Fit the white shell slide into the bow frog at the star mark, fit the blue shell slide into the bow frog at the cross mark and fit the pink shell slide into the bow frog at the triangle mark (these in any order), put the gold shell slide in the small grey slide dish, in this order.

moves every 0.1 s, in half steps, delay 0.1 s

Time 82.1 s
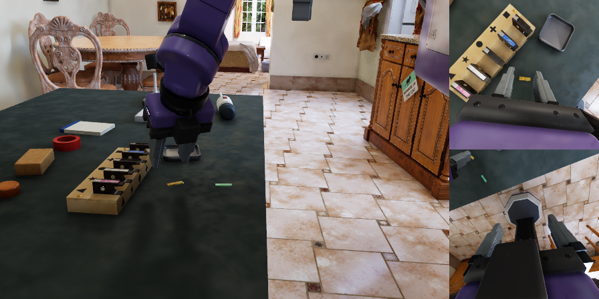C519 R535501437500600500522500598094e579437508 L479559405476587544588500547040e526445343

hold
L502502499500500500500
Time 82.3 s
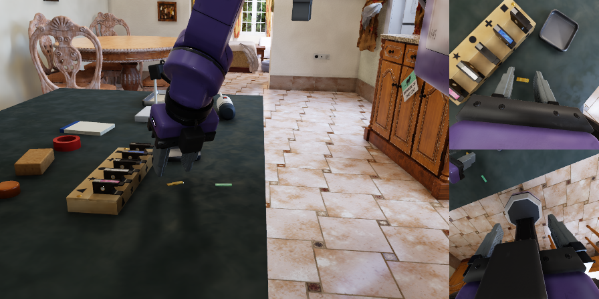C519 R535501437500600500522500598094e579437508 L479562406476587544587500549040e525447345

hold
hold
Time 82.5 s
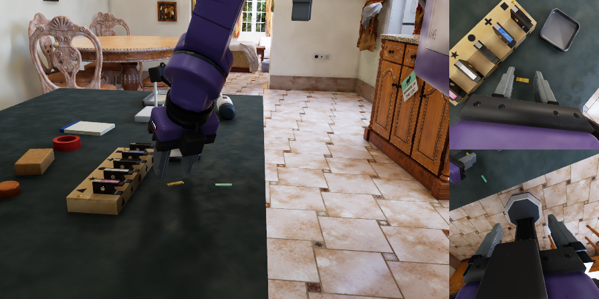C519 R535501437500600500522500598094e579437508 L479563406476586544587500549040e525447344

L500510500500500500494
L500520500
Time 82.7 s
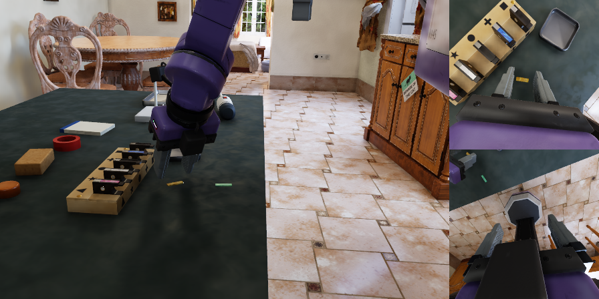C519 R535501437500600500522500598094e579437508 L480563406476587544587500549040e525447345

L500524500
L500520500
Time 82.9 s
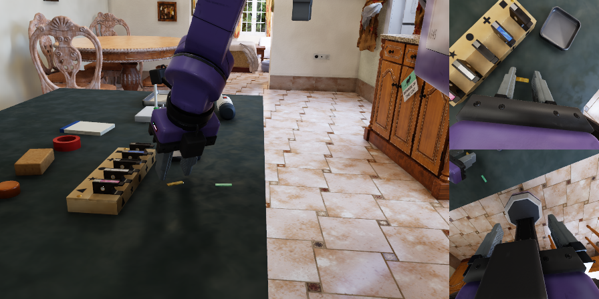C519 R535501437500600500522500598094e579437508 L480564406476587544587500549034e524448345

hold
L500504500
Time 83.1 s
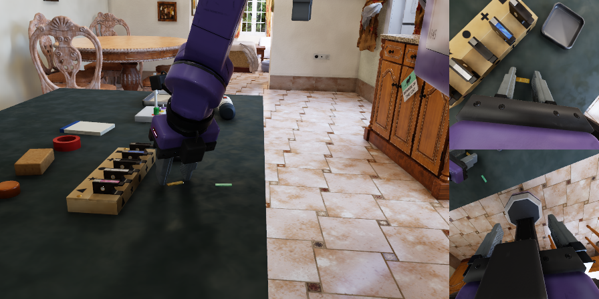C519 R535501437500600500522500598094e579437508 L479566406476587544587500549034e523450345

hold
hold
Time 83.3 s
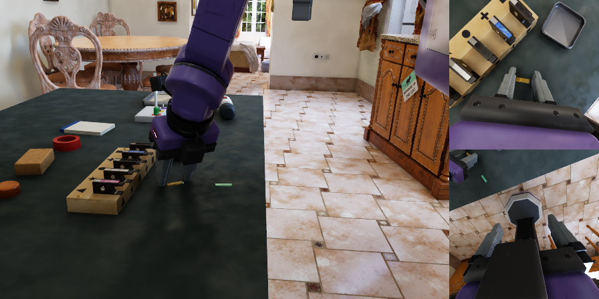C519 R536501437500600500522500598094e579437508 L479566406475587544587500549034e523450345

L500504500500500500491
hold
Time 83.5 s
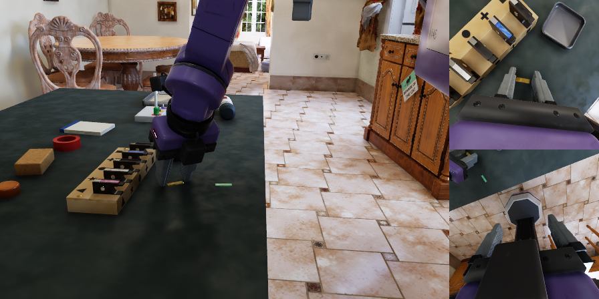C519 R536501437500600500522500598094e579437508 L479566406475586544587500549034e523450345

hold
hold
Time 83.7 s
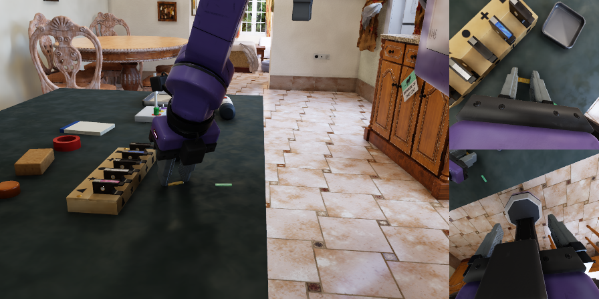C519 R536501437500600500522500598094e579437508 L479566406475586544587500549027e523450345

L500504500499500498500
L500504500492500494497
L501500502487500494500
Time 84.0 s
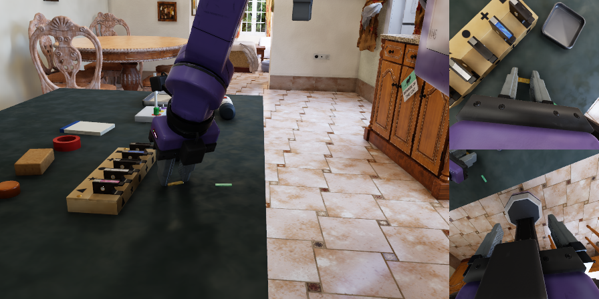C519 R536501437500600500522500598094e579437508 L479566406475586544587500549027e523450345

L501476508495500497500
L500446519508500504500
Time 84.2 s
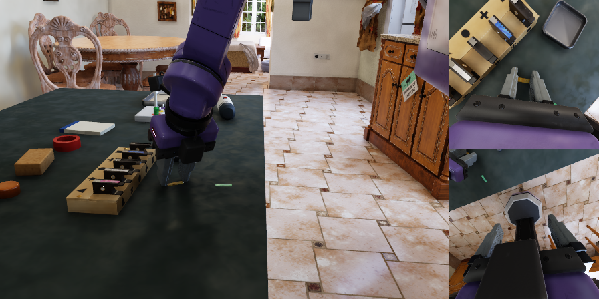C519 R536501437500600500522500598094e579437508 L480566406477589541587500549027e524449348

L498426549
L497428583
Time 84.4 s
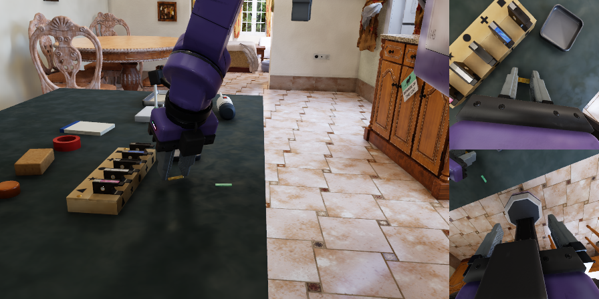C519 R535501437500600500522500598094e579437508 L479563408477588541587500549027e526446348

L495450618e522484590
L496480632e516506602
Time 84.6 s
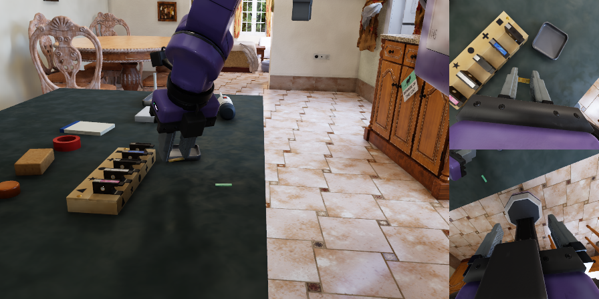C519 R535501436500600500522500598094e579437508 L479556414476587544587500549027e528443351

L497510621e506528599
L497530598500500500500e501540584
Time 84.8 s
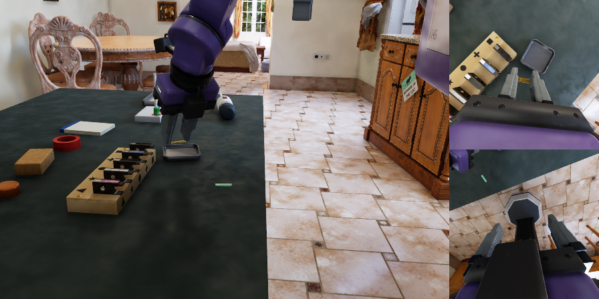C519 R536501437500600500522500598094e579437508 L479553426476587543587500549027e530443360

L498542562e494544557
L499544534e490540533
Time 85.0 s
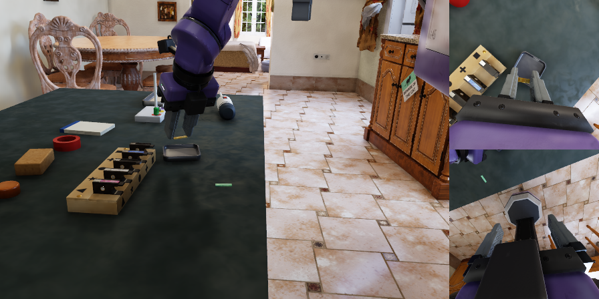C519 R535501437500600500522500598094e579437508 L479555436476587543587500549027e530446369

L498530513e492524513
L499514503e495510504
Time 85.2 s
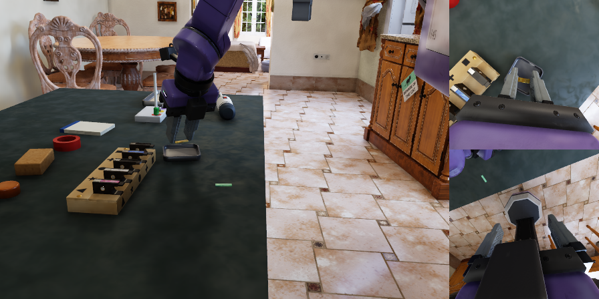C519 R535501437500600500522500598094e579437508 L479559439476587543587500549027e529450373

Le498502501
hold
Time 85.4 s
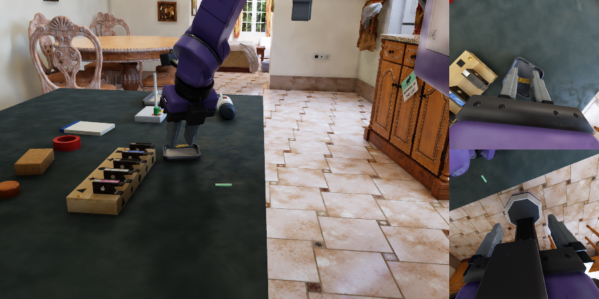C519 R535501437500600500522500598094e579437508 L478561440476587543587500549027e529451373

hold
L501514502
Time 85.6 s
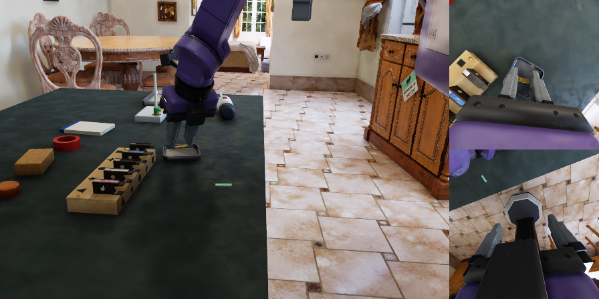C519 R535501437500600500522500598094e579437508 L479561440476587543587500549027e529451373

L503524501
L503526501
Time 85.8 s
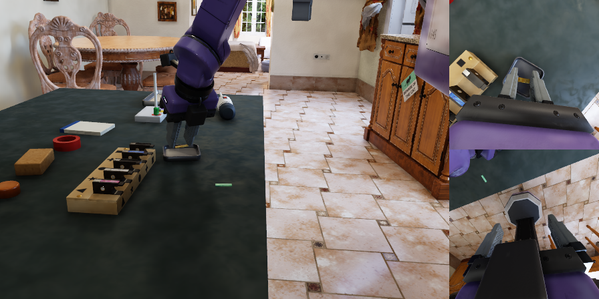C519 R535501437500600500522500598094e579437508 L478561440476587543587500549027e529451373

L502518499
L500508500
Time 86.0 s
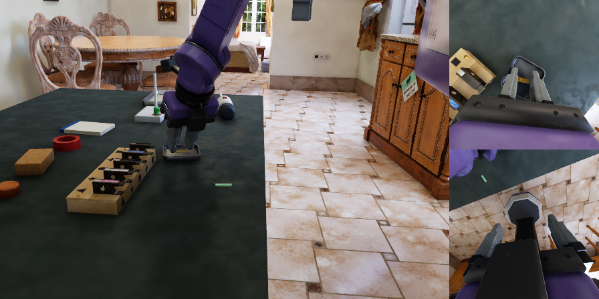C519 R535501437500600500522500598094e579437508 L479564440476587543587500549027e528453374

hold
hold
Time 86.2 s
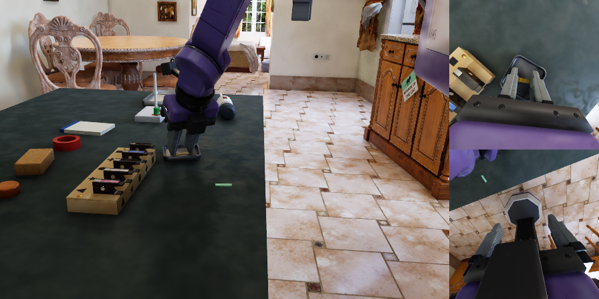C519 R535501437500600500522500598094e579437508 L479565440476587543587500549027e528454374

L500500500500500500506
hold
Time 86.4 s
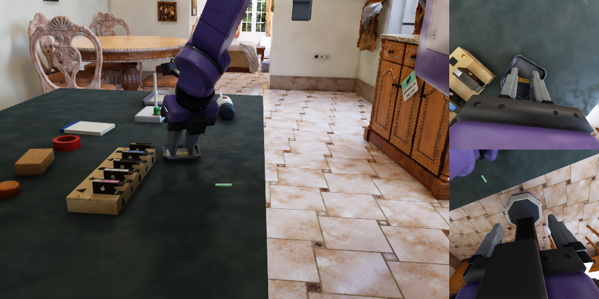C519 R535501437500600500522500598094e579437508 L479565440476587543587500549027e528454374

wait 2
L500498500
L500484500
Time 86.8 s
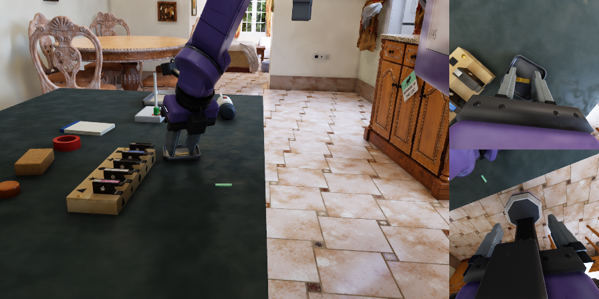C519 R535501437500600500522500598094e579437508 L479565440476587543587500549033e528454374

L502466499500500500517
L508432499
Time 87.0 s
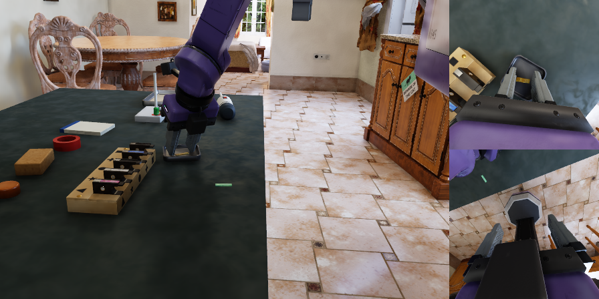C519 R535501437500600500522500598094e579437508 L479565440476587543587500549033e528454374

L521406499
L535396499
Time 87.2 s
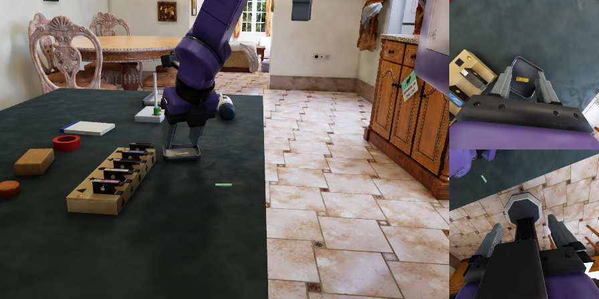C519 R535501437500600500522500598094e579437508 L479560440476587543587500549050e530450373

L546408497
L535440497e538452487
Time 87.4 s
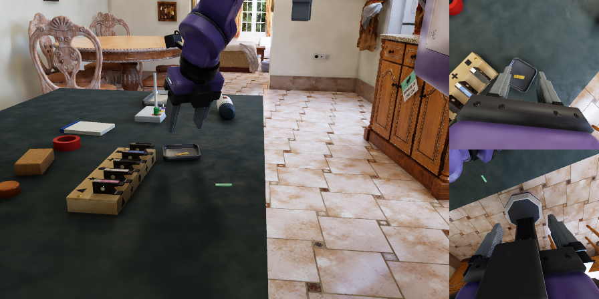C519 R535501437500600500522500598094e579437508 L482550440476587543587500549050e534442372

L518472498e516478490
hold
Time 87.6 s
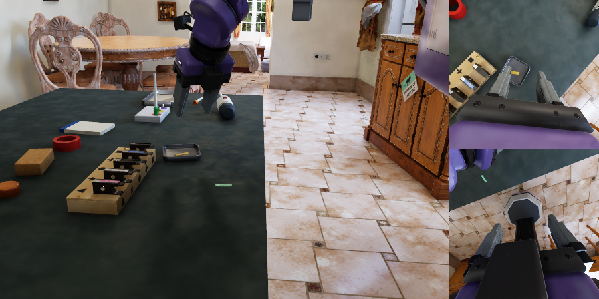C519 R536501437500600500522500598094e579437508 L486543440476587543587500549050e539437371

hold
hold
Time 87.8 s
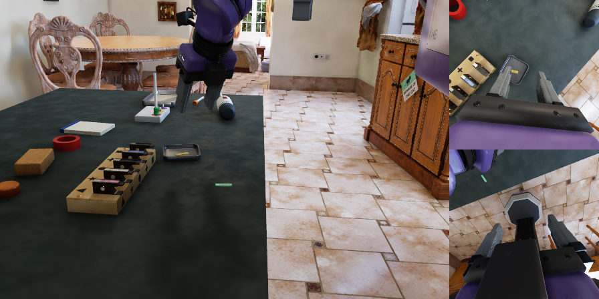C519 R535501437500600500522500598094e579437508 L486542439476587543587500549050e539436370

hold
hold
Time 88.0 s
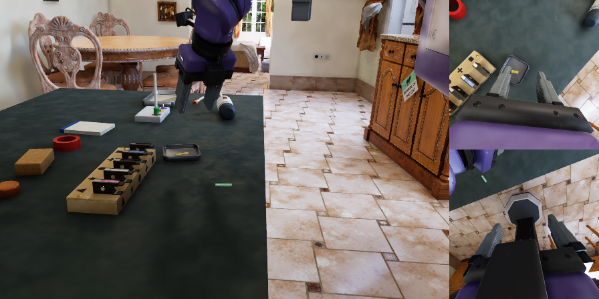C519 R535501437500600500522500598094e579437508 L486543439476587543587500549050e539436370

hold
hold
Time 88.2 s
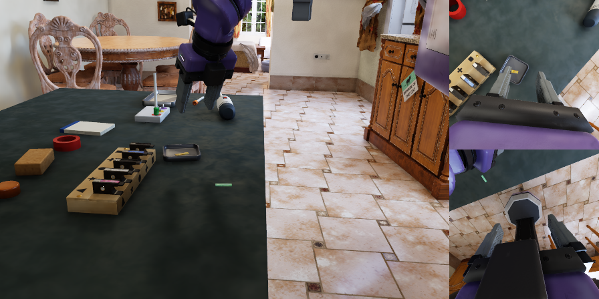C519 R536501437500600500522500598094e579437508 L486543439476587543587500549050e539436370

hold
hold
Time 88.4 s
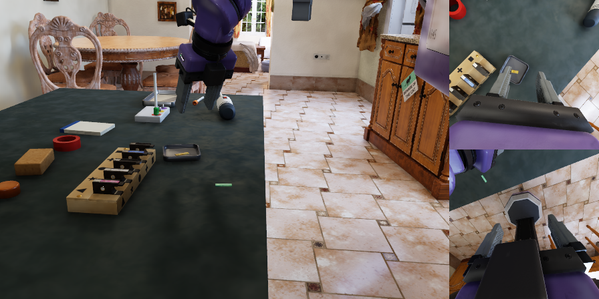C519 R535501437500600500522500598094e579437508 L486543439476587543587500549050e539436370

hold
hold
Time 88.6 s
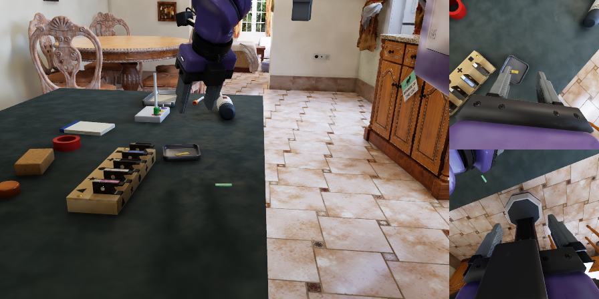C519 R535501437500600500522500598094e579437508 L486543439476587543587500549050e539436370

hold
hold
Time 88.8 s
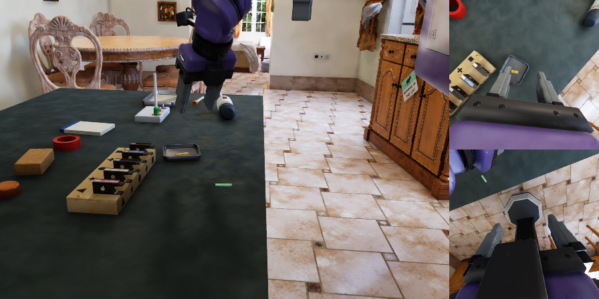C519 R535501437500600500522500598094e579437508 L486543439476587543587500549050e539436370

done
